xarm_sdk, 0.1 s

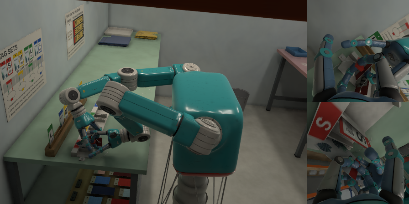R 458 63 67, -52 18 -84, -85 -2 52, 0, tips 0 -5 111, 76 0 121, 0 5 109, -76 0 122. L 467 90 70, 95 18 -26, 25 11 96, 2, tips 0 8 111, 76 0 122, 0 -8 111, -75 0 122. Base. Camera 224 1045 788, 0 -89 -46, -100 -4 8
right.set_servo_cartesian([458.0, 62.6, 67.4, 147.9, 9.4, -94.3])
right.set_gripper_position(0)
right.move_thumb(0.0, -5.2, 110.9)
right.move_index(75.5, 0.0, 121.3)
right.move_middle(0.0, 4.8, 109.1)
right.move_ring(-75.6, 0.0, 122.0)
left.set_servo_cartesian([466.6, 90.1, 69.9, 105.2, 3.3, 101.6])
left.set_gripper_position(14)
left.move_thumb(0.0, 7.9, 110.8)
left.move_index(75.8, 0.0, 122.1)
left.move_middle(0.0, -7.5, 111.0)
left.move_ring(-74.8, 0.0, 122.0)
base.move(0.0, 0.0, 0.0)

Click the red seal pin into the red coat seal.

right.set_servo_cartesian([456.0, 68.4, 67.0, 147.9, 9.6, -94.2])
right.set_gripper_position(1)
right.move_thumb(0.0, 11.0, 95.4)
right.move_index(76.5, 0.0, 121.2)
right.move_middle(0.0, -17.5, 87.3)
right.move_ring(-75.5, 0.0, 122.1)
left.set_servo_cartesian([466.2, 84.2, 70.5, 105.0, 3.6, 101.3])
left.set_gripper_position(0)
left.move_thumb(0.0, -7.6, 96.6)
left.move_index(76.2, 0.0, 121.2)
left.move_middle(0.0, 16.3, 86.9)
left.move_ring(-74.9, 0.0, 121.9)
base.move(-0.1, 0.0, 0.0)
